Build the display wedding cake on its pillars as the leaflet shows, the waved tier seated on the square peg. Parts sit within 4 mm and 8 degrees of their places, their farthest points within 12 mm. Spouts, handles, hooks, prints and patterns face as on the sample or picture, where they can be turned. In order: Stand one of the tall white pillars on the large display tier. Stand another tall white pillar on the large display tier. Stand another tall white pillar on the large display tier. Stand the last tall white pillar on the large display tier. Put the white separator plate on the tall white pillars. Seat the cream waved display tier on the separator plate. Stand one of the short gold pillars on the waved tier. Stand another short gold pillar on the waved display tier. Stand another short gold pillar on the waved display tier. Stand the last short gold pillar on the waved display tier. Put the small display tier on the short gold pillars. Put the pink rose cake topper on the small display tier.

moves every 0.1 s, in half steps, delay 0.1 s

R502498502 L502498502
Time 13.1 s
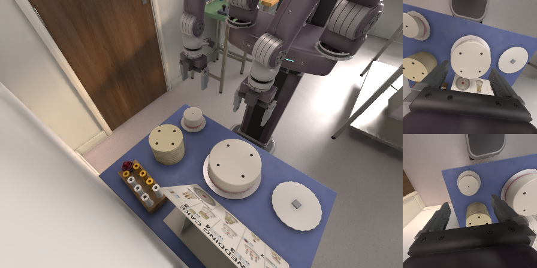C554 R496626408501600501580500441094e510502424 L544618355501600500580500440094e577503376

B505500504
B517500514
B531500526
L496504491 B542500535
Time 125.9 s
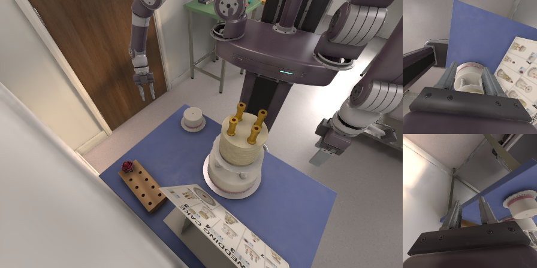C554 R435669429511590458596502529040e460555447 L589622322501600499443500418057e598500347

R540498496532486508500 L469536598
R535496499534486505500 L463538597500504502496
R529496500534488505500 L456538597500504502500
R530498498532490508500 L452538594
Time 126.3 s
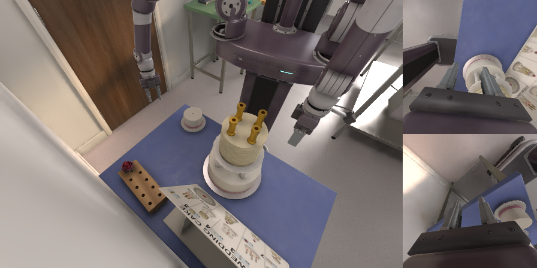C554 R443669428508597479592500538040e462546437 L583629341500600500442500418053e588504352

R548496486522482510500 L445540589502502500500
R573494477510474510500 L437540582502504502495
R590492473504470507500 L434540579501504504500
R598492472501468504500 L430540576501504504500
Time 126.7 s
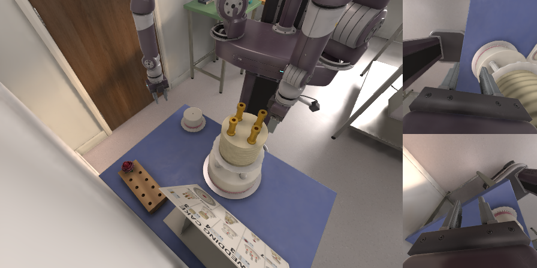C554 R452668426503600499587498549040e463541427 L572638361502600499441501420047e571512363

R596494470498466500500 L424538569
R588496472500468500500 L417538562502502502496
R567496478500476500500 L415538554502504502500
R544496487498486498500 L417534545
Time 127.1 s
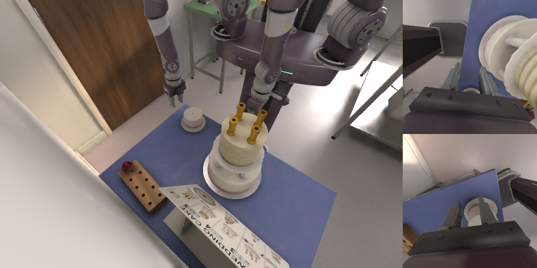C554 R472667420500600500573500569040e472540418 L557647376501600499439500421044e557521379

R527498492498492498500 L414530540503502504500
Re593500528 L412528536e441534530
L421526531500502502500
L447518519500502502497
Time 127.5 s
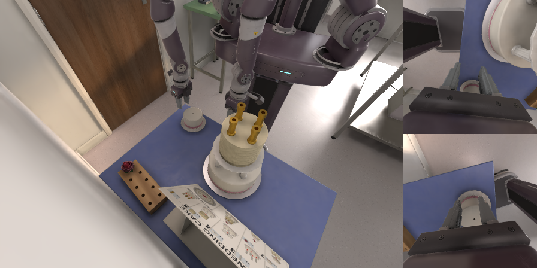C554 R480667417500600500565500576040e480539417 L537656387501600500437500422044e544529387

L463508510
L469508506
L471510508500502500500
L473508510
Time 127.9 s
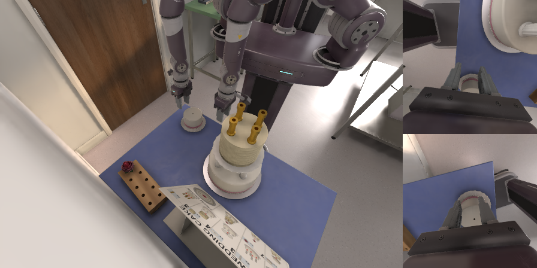C554 R481667417500600500565500576040e485539419 L527659390500600500437500423041e539533389

L475508509
L473510508
L449518512500502502500
L424526520
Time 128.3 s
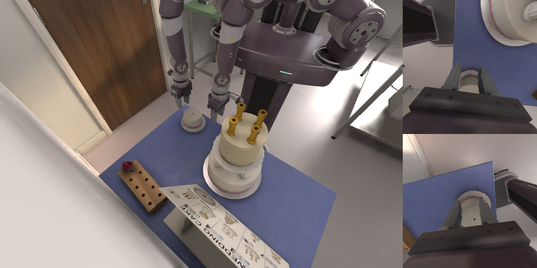C554 R481667417500600500565500576040e485539419 L521661392501600500436500423041e537536391

L426524519500502500500
L450516514
L477506507
L494500501
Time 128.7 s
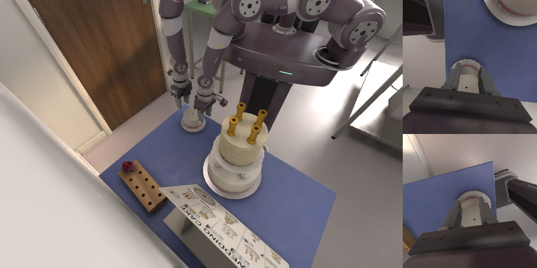C554 R480667417500600500565500576040e485539419 L507667396501600500435501424041e534545393

hold
hold
hold
hold
R502518502 L500518502500500502500
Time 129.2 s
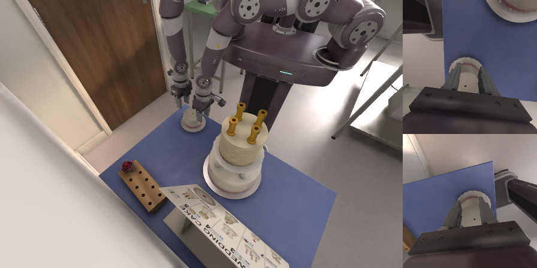C554 R480667417500600500565500576040e485539419 L506667396501600500435500424041e534546393

R502540502502500502500e478540490 L501540504e498518500
R502554502 L501556504
R502560500e463562487 L500564502e495536503
R504552497 L500552502
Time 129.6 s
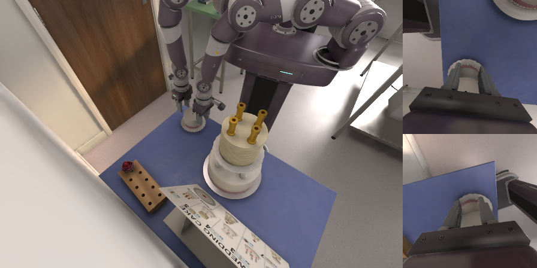C554 R481675417500600501565499576040e482547417 L506675397500600500435500424041e533553394

R505540497 L500538502e515546501
R507520496 L497520505
R511506496 L497508507
R511500492 L493502507
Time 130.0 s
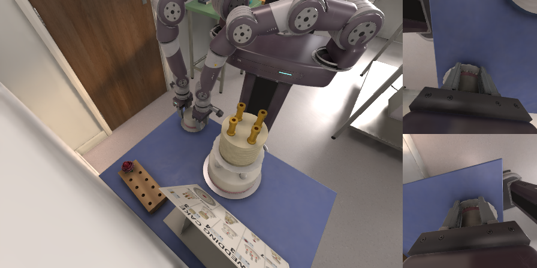C554 R481684417500600501565499576040e478557415 L505684398500600500435500424041e534563394

R511500492 L493500507
L493498507
hold
hold
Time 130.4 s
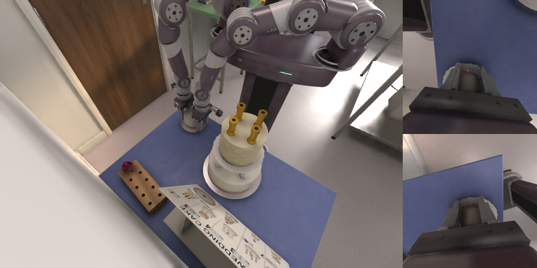C554 R482684416500600500565500576041e479557414 L504684398500600500436500423041e534564395

Re485504487
Re467506480
Re463508479
Re463510479
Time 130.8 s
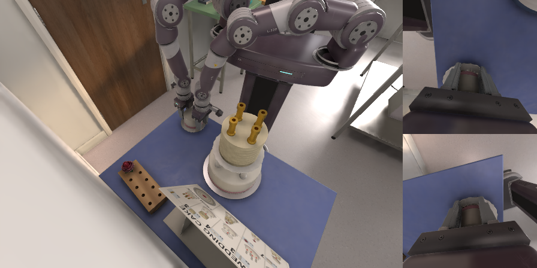C554 R482684416500600500565500576041e475557413 L504684398500600500436500423041e534564395

Re463510477 Le499504504
Re465512479
Re467512478
Re469514478
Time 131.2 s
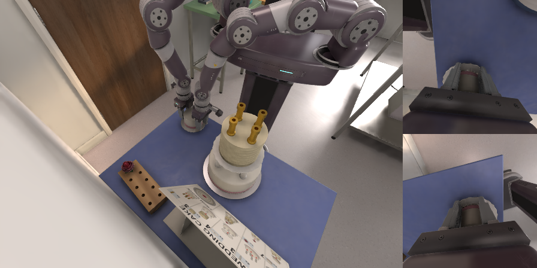C554 R482684416500600500565500576041e467559410 L504684398500600500436500423041e534564395

Re471514479
R509498496e474512481
R511486496 L493484506
R511466494 L495464505
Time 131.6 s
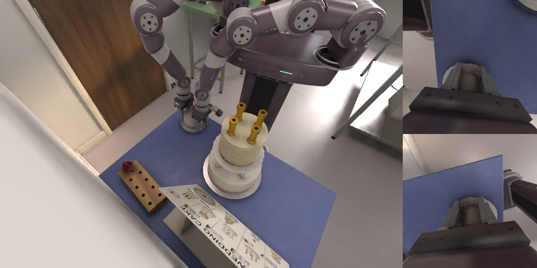C554 R482684416500600500565500576041e460561407 L504684398500600500436500423041e534564395

R515440483500498500500 L499438496498502502500
R523422473500496500500 L507420486
R529412463500496500500 L516410478500500502500
R534408454500496500500 L519406472500498500500
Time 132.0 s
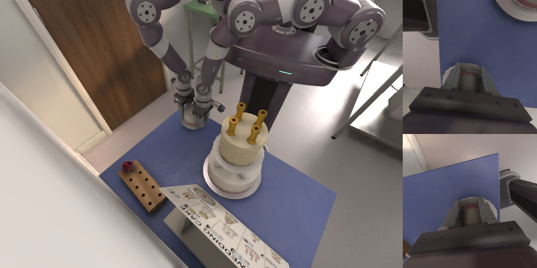C554 R484673413499600500564500577041e462550403 L506673396500600500437500423041e534552393

R535408452500494498500 L520406467498498500500
R535408452500494498500 L520406467498498500500
R535408452500494500500 L522406467500498500500
R535408450500494498500 L520406467500498500500
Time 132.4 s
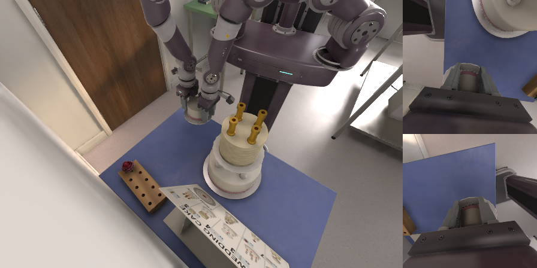C554 R489654404500600501561500579041e473529392 L512654387500600500440500420041e538532387

R537410450498494498500 L520406467498498500500
R535408450498494500500e596400511 L520406467498498500500
R535408450498494500500e599404527 L520406467500498500500
R535412452498494498500 L520408467500498500500
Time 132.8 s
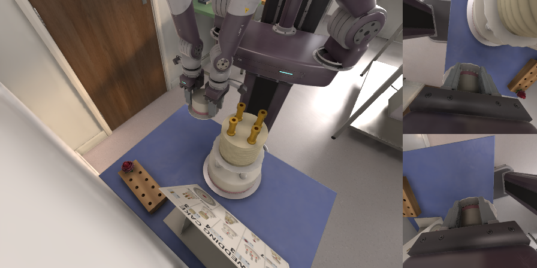C554 R495634394499600501557500582041e492507390 L518635379500600500444500417042e548514381

R532424457498494498500 L514420471500498500500
R527436464500496500500 L508432478500498500500
R524440467500496500500 L506438480500498502500
R527436462498494500500 L507432476500498502500
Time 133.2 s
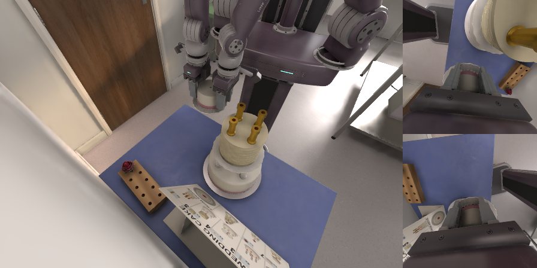C554 R500618386500600501554499584041e507492398 L524618371501600500447500415042e559501378

R532424457498494500500 L514420471500496502500
R537412450498494500500e556466564 L519410465500496502500
R541410449498494500500e549474561 L521406463500496502500
R543420442498492500500e535482540 L526416458500494502500
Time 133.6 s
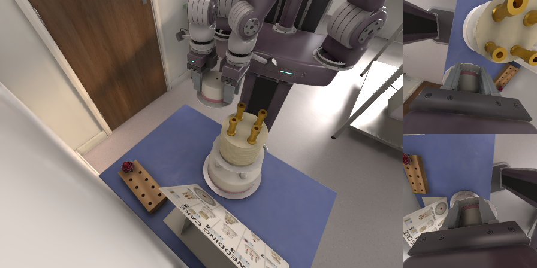C554 R503605379500600501551499586041e518484408 L528605365500600500449500414041e571491376

R549440429498490498500 L532438445498492502500
R554464415498488498500 L539460433500490500500
R560482406498486498500 L546478423500488500500
R562492406498486498500 L546488423500488502500
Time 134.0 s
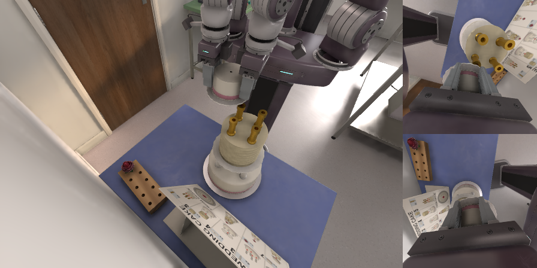C554 R511590366499600501546499589041e523482410 L536591354500600500454500411042e583486374

R558496415498488498500 L543492430498490502500
R551496430496490499500 L533492444498492500500
R539496451496492499500 L521492463498494500500
R527496472 L507494482
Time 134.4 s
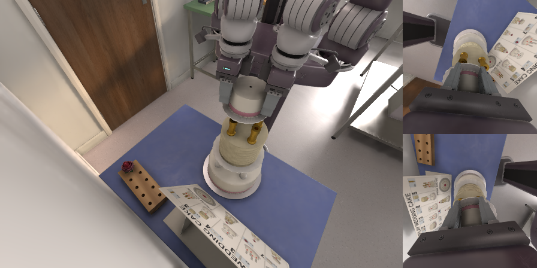C554 R522589346499600502538499593041e526486399 L548589336500600500462500407042e588485369

L497494495
R511496496
hold
hold
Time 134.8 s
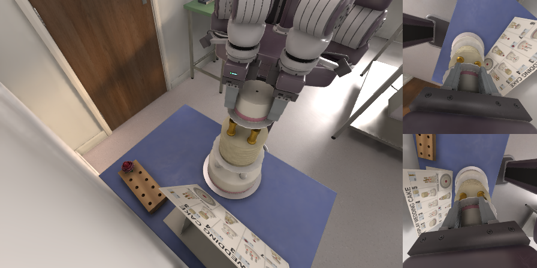C554 R524589343499600501536499593041e526487396 L551589333500600500464500407042e589485368

R510506498498496500500 L491504506500498502500
R508516498498494500500 L491514508500496502500
R508518498 L491516506500496502500
R508516498 L491514504
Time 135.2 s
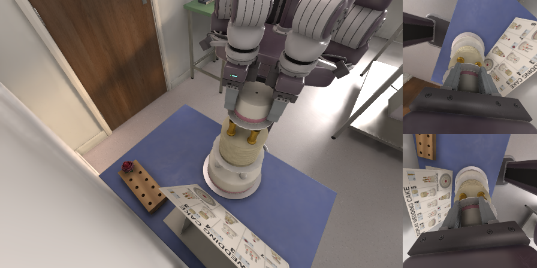C554 R524590343499600501535499594041e526488395 L551590333500600500465500406042e588486367

R508514498 L491512504
R510512500 L491510504
hold
hold
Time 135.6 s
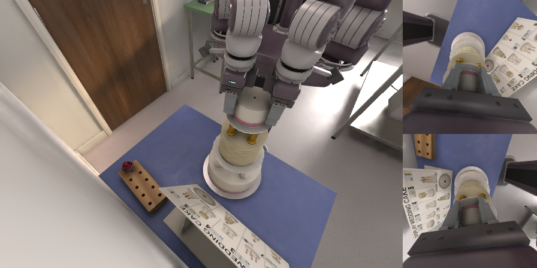C554 R524594343500600501534499594041e526489393 L551594334500600500466500406042e586487366

R508498498
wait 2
R502498502 L496496501
R496498503 L504496499
R487498507500498500500 L514496497
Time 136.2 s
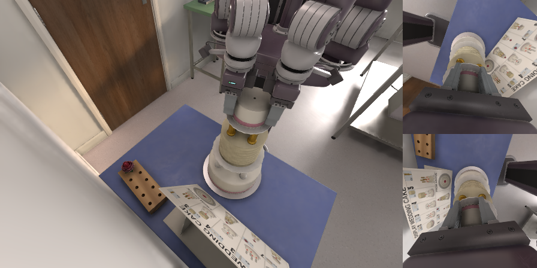C554 R524595343500600501534499594041e526489393 L551595334500600500466500406042e586487365

R484494509 L520494498
R489476508 L514476499
R493456504498502500503 L510456498500500500512
R478454500496514499500 L528448488
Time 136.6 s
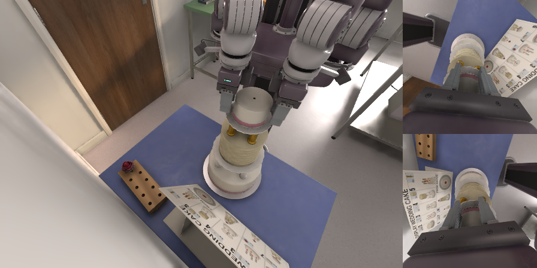C554 R521593344500600501533500594040e525488395 L553593332499600500466500406041e589486366

R456466497496526499500 L556454476498500498528
R443498493496532499500 L576488464
R437532492493536497504 L585522456500500500517
R435550491491538498500 L587542456
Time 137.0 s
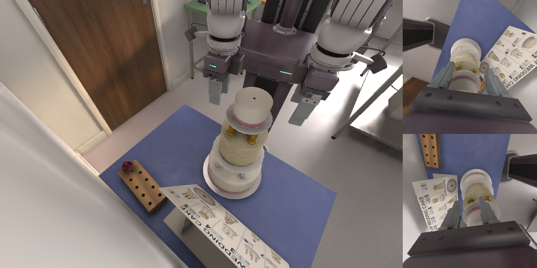C554 R513587343501600497548502588043e522486398 L564585327499600499466499406070e597483369

R435554491492538500500 L581544459500500498506
R435556493492538500500 L565534470
R436556495492538500505 L545520483
R434558495492538500500 L523510493
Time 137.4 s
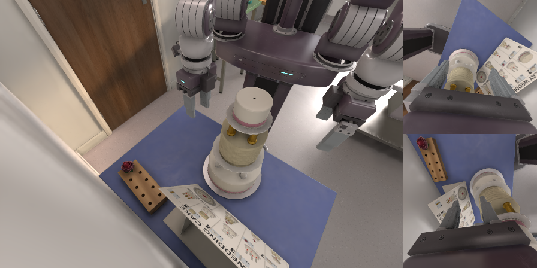C554 R499598341501600491571505570047e514491392 L580593318498600500466500406093e600485362

R433558493492536500500
R433556493492536500500
R433556493490538500505
R435556493490538500500
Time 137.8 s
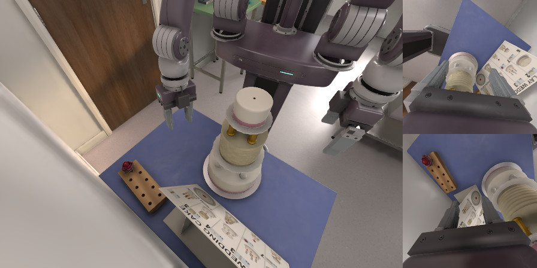C554 R485611339500599486588507548052e504499386 L583595317499600500466500406093e601486360

R436558495492538500500 L503498504
R436558495492538500500
R433556493492538500505
R433556493492538500500
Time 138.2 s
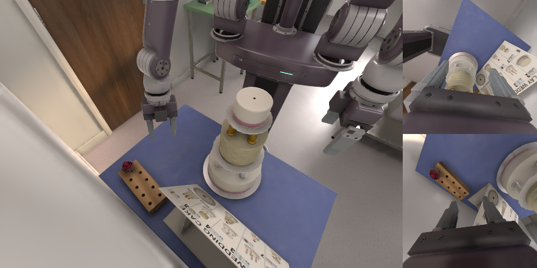C554 R470624337496598481598508520057e494509382 L583595317499600500466499406093e601485361

R436558495489538498500
R436558495489538498500
R434556495492538500504
R433554493492538500500
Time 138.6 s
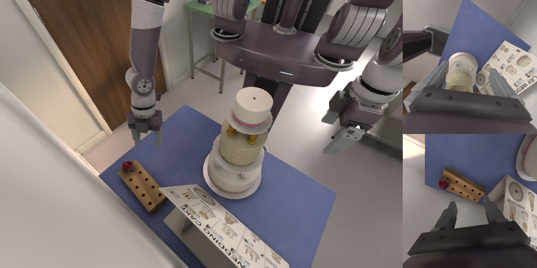C554 R456636335492597476599506491062e484522379 L583595317499600500466499406093e601485361

R435556493492538500503
R435556493492538500500
R436556495492538500500
R438554494490536500500
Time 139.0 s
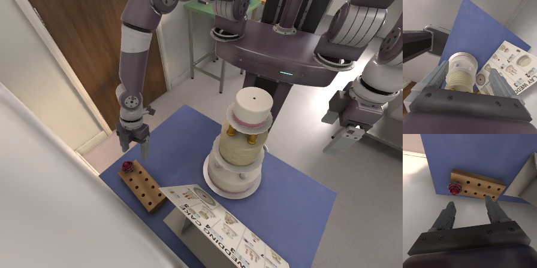C554 R441649334486596475593504463069e476536378 L583595317499600500466499406093e601485361

R440552494490534500503
R454540495494528499500
R471526498496518501500
R485512499
